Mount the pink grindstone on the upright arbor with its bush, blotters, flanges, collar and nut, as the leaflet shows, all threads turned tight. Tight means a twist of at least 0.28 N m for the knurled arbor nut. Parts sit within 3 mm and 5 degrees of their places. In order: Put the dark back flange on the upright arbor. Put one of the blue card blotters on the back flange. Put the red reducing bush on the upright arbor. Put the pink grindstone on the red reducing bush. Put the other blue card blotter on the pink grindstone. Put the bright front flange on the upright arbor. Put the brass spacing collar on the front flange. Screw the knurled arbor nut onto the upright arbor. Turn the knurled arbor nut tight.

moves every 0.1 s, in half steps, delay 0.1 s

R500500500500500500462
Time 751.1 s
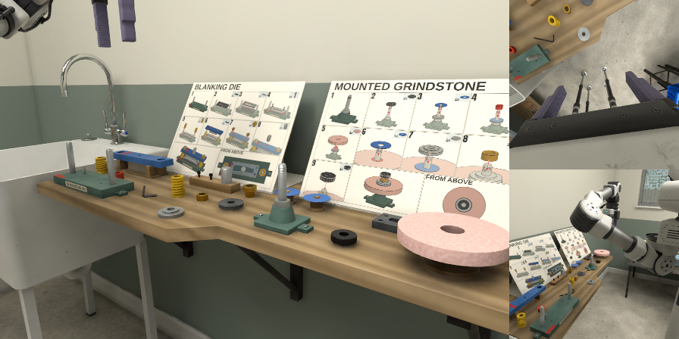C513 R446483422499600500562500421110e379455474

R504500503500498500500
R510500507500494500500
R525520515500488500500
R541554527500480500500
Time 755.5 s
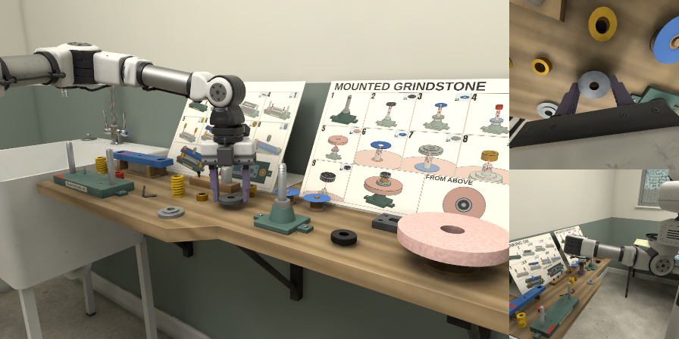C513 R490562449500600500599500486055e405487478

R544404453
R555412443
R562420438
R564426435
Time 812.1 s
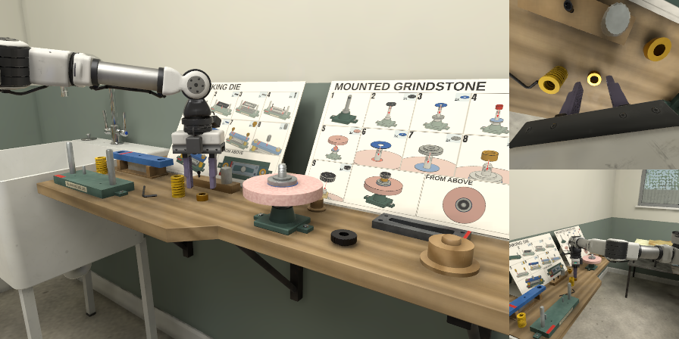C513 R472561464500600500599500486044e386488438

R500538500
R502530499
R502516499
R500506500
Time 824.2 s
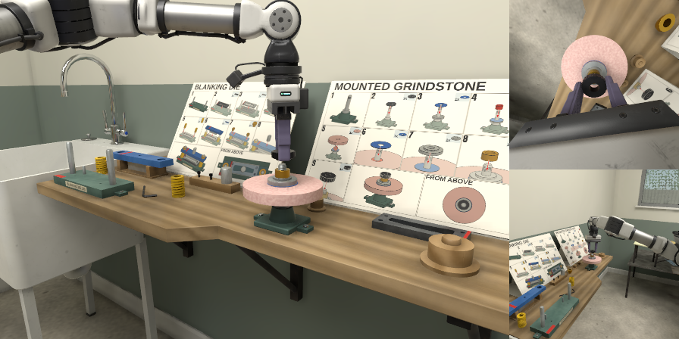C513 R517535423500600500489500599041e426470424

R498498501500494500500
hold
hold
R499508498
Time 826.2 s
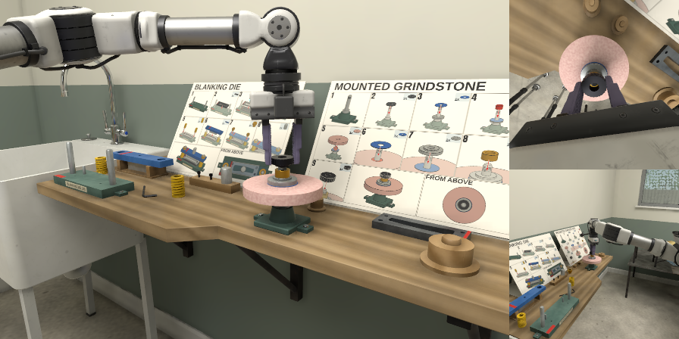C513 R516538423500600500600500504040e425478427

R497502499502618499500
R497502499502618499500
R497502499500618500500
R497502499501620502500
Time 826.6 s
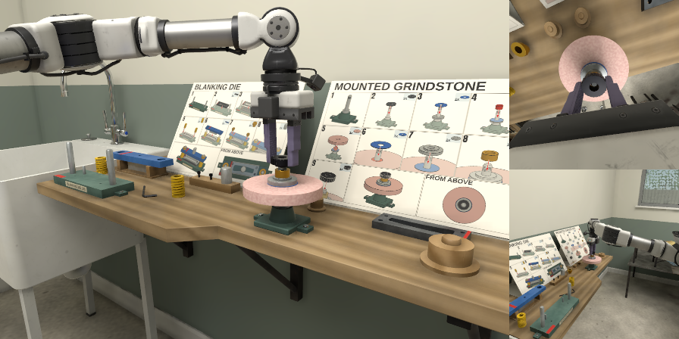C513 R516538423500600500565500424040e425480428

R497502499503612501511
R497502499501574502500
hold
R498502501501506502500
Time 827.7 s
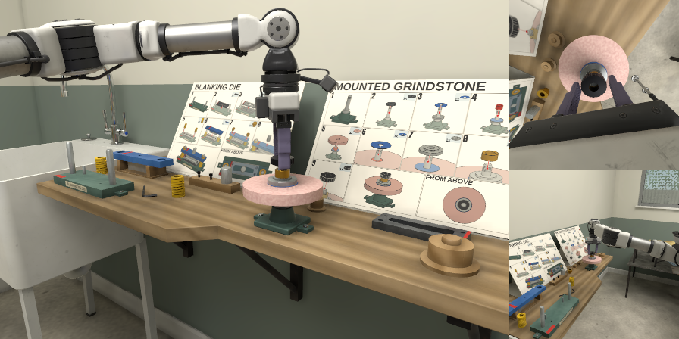C513 R516539423500600500507500400051e425483428

R500500500500408500500
R500498500497382499500
R500498500497380499500e496482497
R500500500497378499500
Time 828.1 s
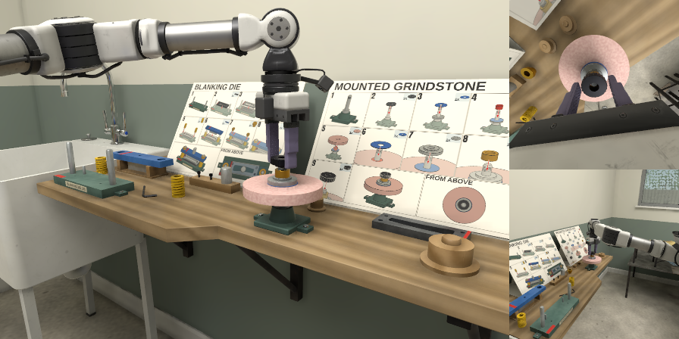C513 R516539423500600500554500416051e425481428

R500500500498378501500
R500500500498380501500
R500500500500380500500
R500500500500380500500
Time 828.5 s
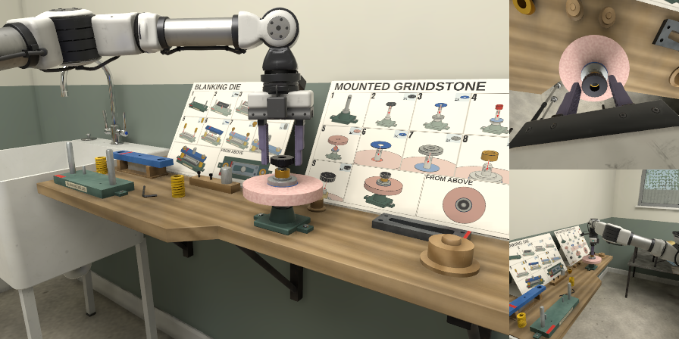C513 R516539423500600500599500484051e425478427

R502500499499380498500
R502500499497380499500
R499500498497380499500
R500498500498378501500
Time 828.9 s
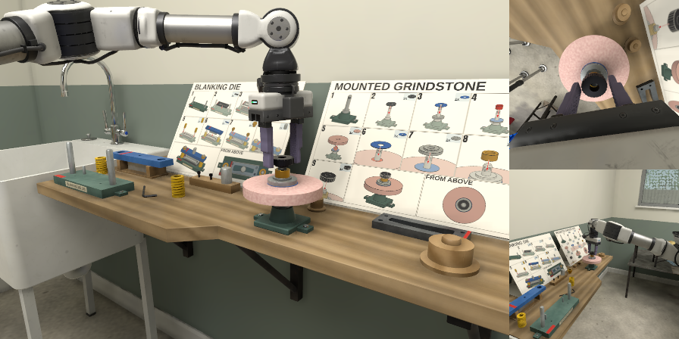C513 R516539423500600500578500562051e425475426

R500500500498378501500
R502500499498380501500
R500500500500380500500
R500500500499380498500
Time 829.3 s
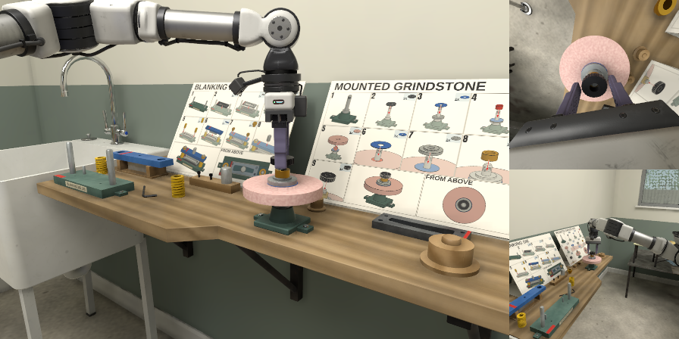C513 R516539423499600500505500600051e426472425

R499500498499380498500
R500500500498380501500
R500500500498380501500e503494496
R500500500500380500500
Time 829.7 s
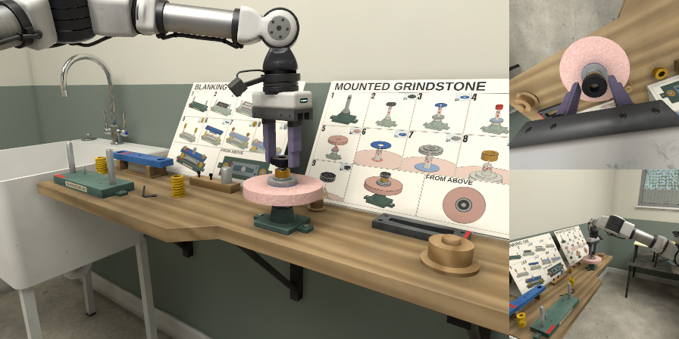C513 R516539423500600500430500571051e426468423

R500500500500380500500e499494498
R500498500497378499500e501502502
R500500500497378499500
R498502501498380501500e498504501
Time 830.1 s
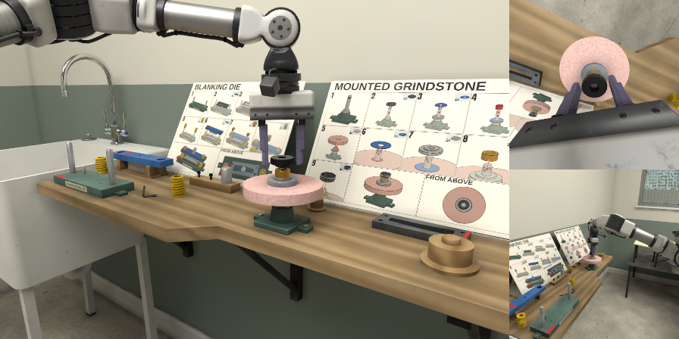C513 R516538423500600500400500496051e426468423

R500500500500380500500e501504502
R500500500498380501500
R500500500498386501500
R500500500500426500500
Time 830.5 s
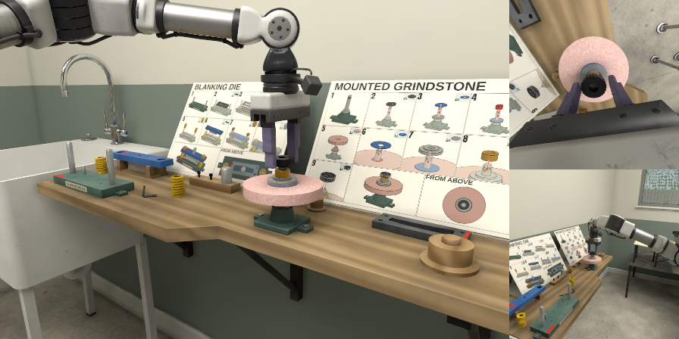C513 R516539423500600500436500423051e426468423

R502500499500470500500
R500500500
R500500500500500500480
hold
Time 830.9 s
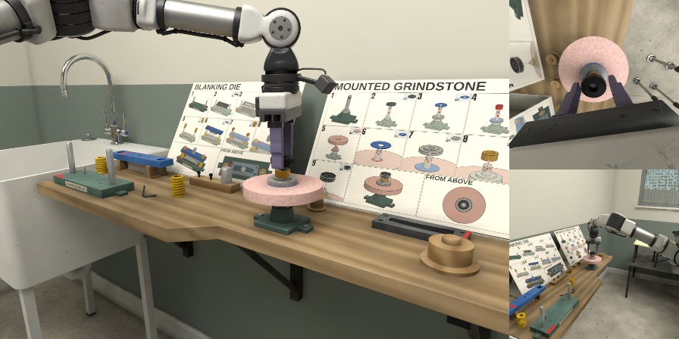C513 R516539423500600500465500406051e426466422

hold
hold
hold
hold
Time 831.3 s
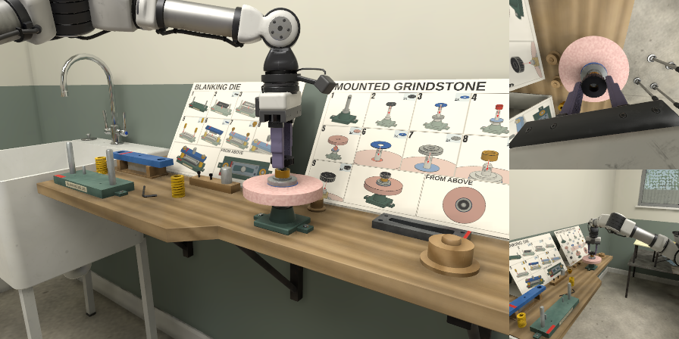C513 R516539423500600500465500406041e426466422

hold
hold
R499500498500546500500
R499500498500592500500
R499500498500618500500
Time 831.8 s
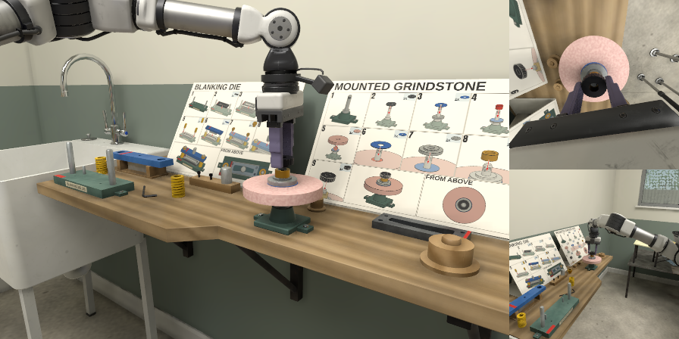C513 R516539423500600500448500415041e426466423

R499500498500622500500
R499500498502622499500
R499500498502622499500
R499500498502622499500
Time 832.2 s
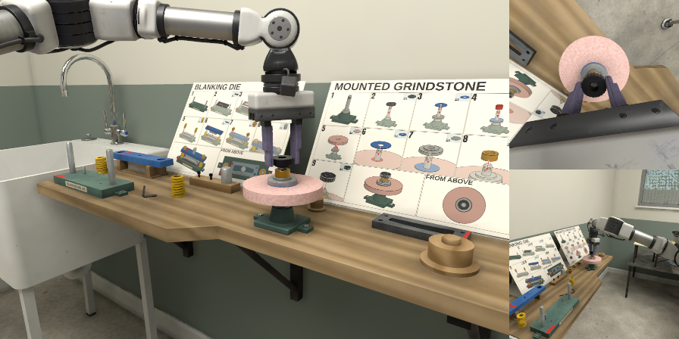C513 R516539423500600500402500480040e426471425

R499500498502622499500
R499500498502622499500
R499500498502622499500
R499500498502622499500
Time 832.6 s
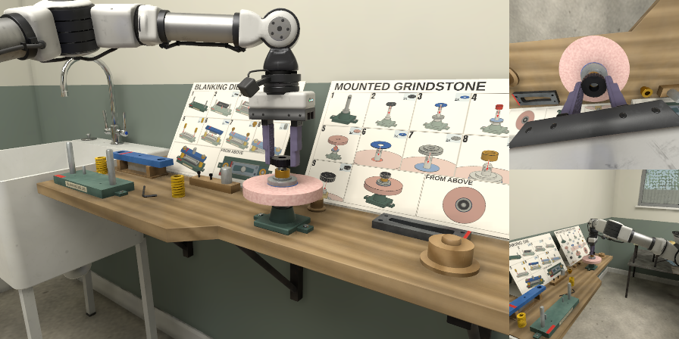C513 R516539423500600500420500559040e425474426

R499500498502622499500
R497500499502622499500
R497500499503622501500
R497500499503622501500
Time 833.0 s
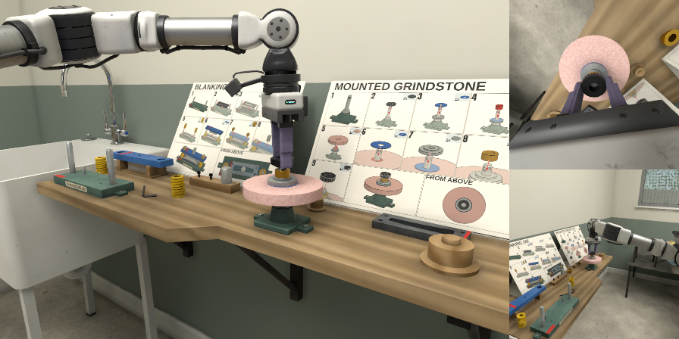C513 R516539423501600500490500600040e425477427

R497500499503622501500
R497500499503622501500
R498500501503622501500
R498500501503622501500
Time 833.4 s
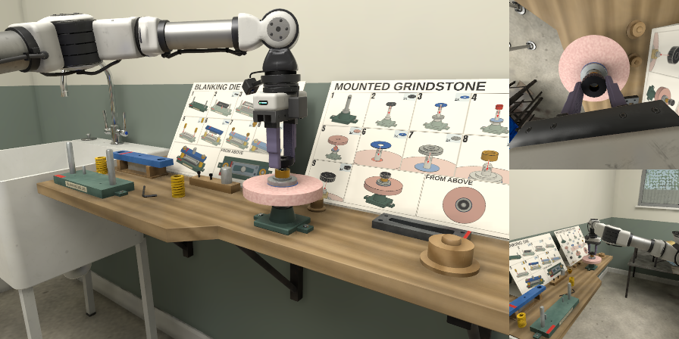C513 R516539423500600499567500574040e425480428

R498500501503622501500
R498500501502620499500
R498500501502620499500
R498500501502620499500
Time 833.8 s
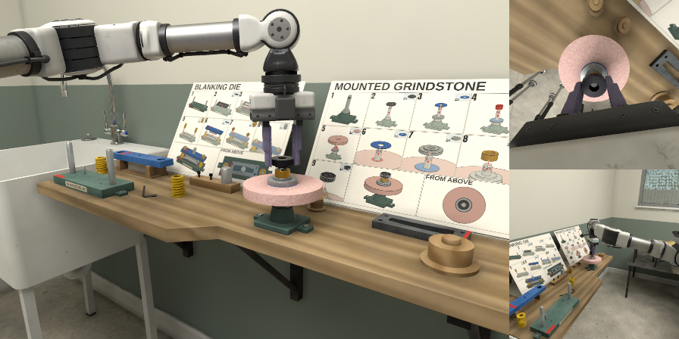C513 R516539423500600499600500500040e426483428

R498500501502620499500
R498500501502620499500
R498500501502620499500
R498500501502620499500
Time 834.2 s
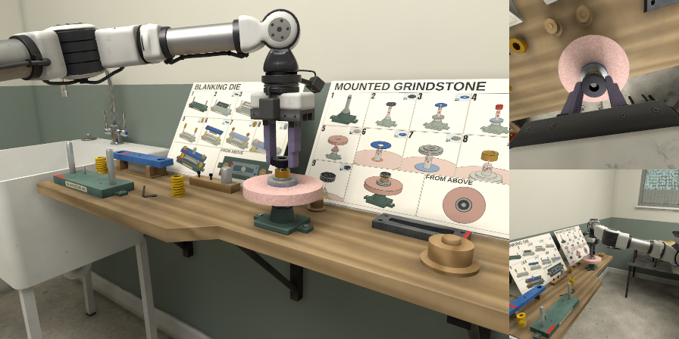C513 R516539423499600500567500426040e426484428

R498500501502612499511
R498500501502574499500
R498500501502532499500
hold
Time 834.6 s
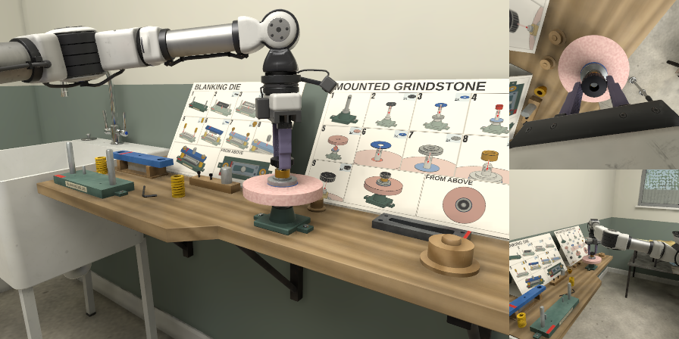C513 R516539423500600500510500401051e426486428

hold
hold
R500500500500454500500
R500498500498408501500
R500498500497382499500
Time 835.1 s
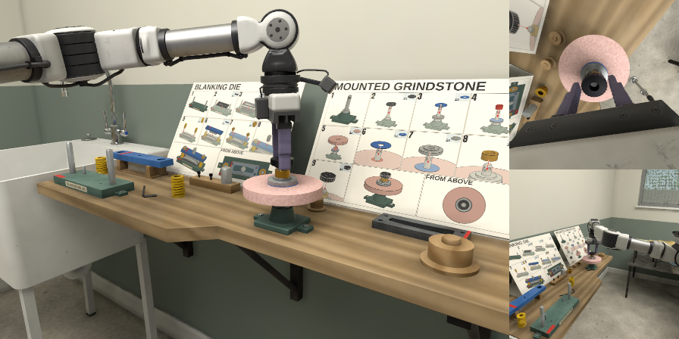C513 R516539423500600500518500402051e425485428

R500500500497380499500
R500500500500380500500
R502500499498380501500
R502500499498380501500
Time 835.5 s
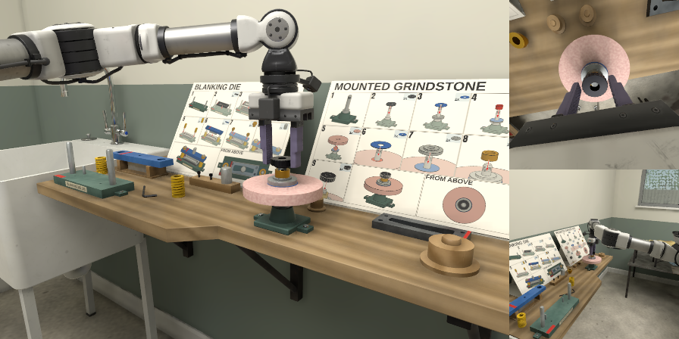C513 R516539423500600500585500447051e425484428

R500500500497380499500
R500500500500380500500
R500500500500380500500
R500500500498380501500
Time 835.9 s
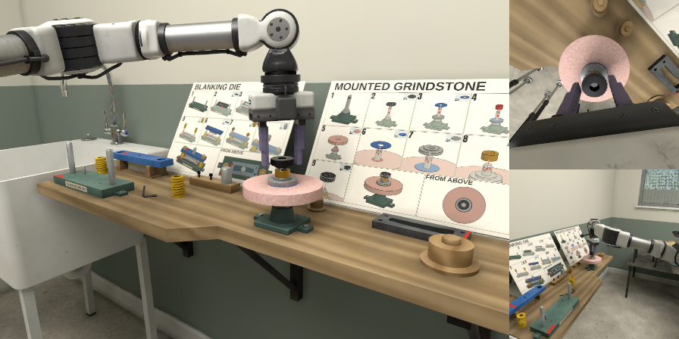C513 R516539423500600500596500527051e425482428

R500500500497380499500
R500500500499380498500
R499500498500380500500
R500498500498380501500
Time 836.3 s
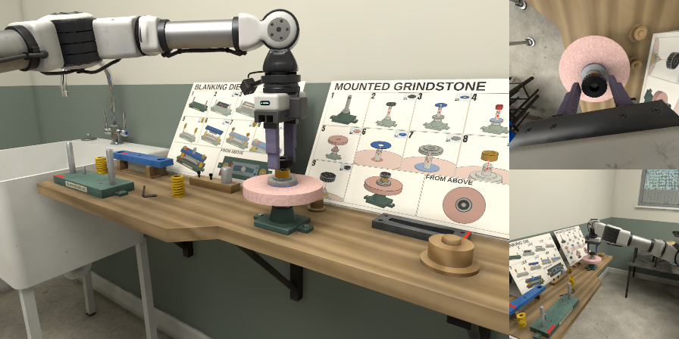C513 R516539423500600500545500589051e425479427

R500500500497380499500
R500500500499380498500
R500500500500380500500
R500500500498380501500
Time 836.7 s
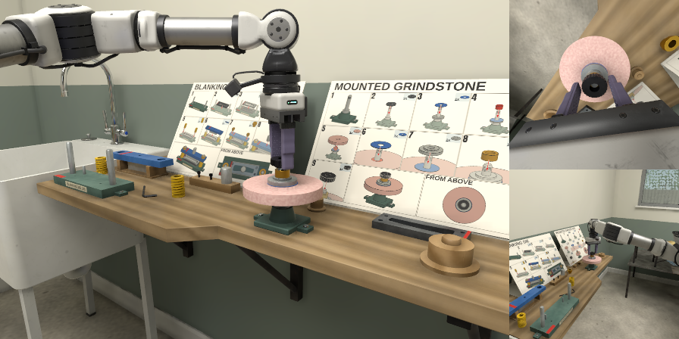C513 R516539423500600500464500593051e425477427

R500500500498380501500
R500500500500380500500
R502498499499380498500e503490496
R500500500497380499500
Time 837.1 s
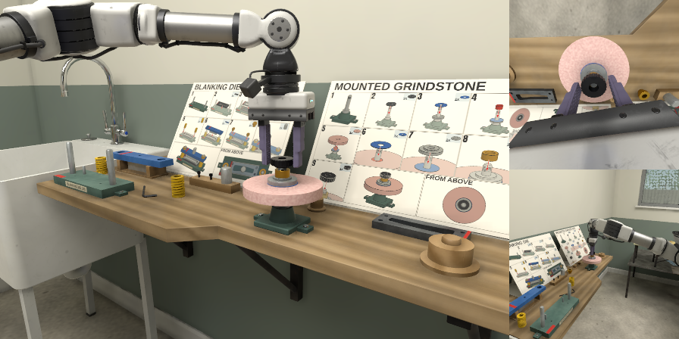C513 R516539423500600500407500536051e425473425

R500500500497380499500
R500500500498380501500
R501500497498380501500
R500500500498380501500
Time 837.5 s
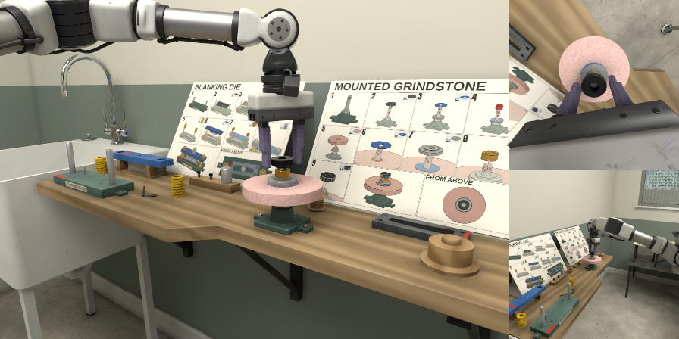C513 R516539423500600500411500455051e425471425

R500500500500388500500
R500500500500426500500
hold
hold
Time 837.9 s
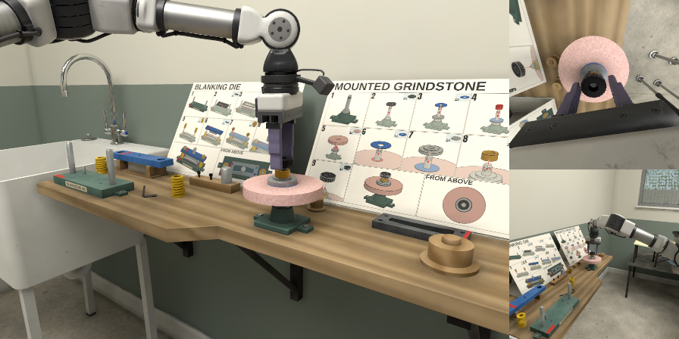C513 R516539423500600500463500407051e426467423

R500500500500500500480
hold
hold
hold
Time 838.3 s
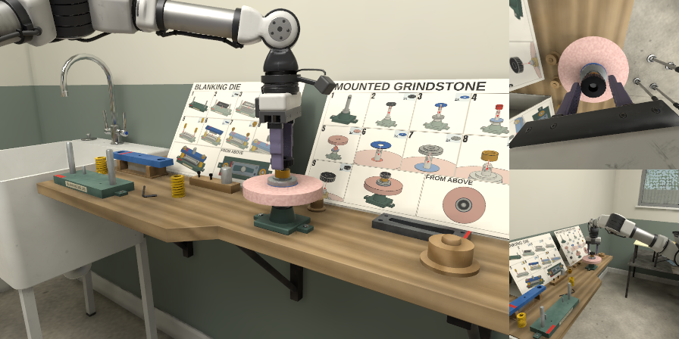C513 R516539423500600500465500406046e426467423

hold
R499500498
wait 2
R499500498500546500500
R499500498500594500500
R499500498501620502500
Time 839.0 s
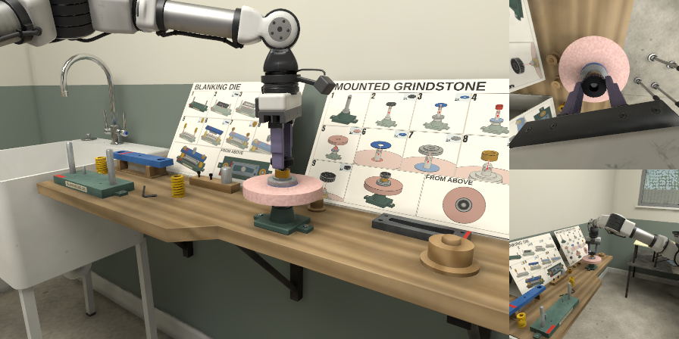C513 R516539423500600500457500410040e426467423

R499500498503622501500
R499500498502622499500
R499500498502622499500
R499500498502622499500
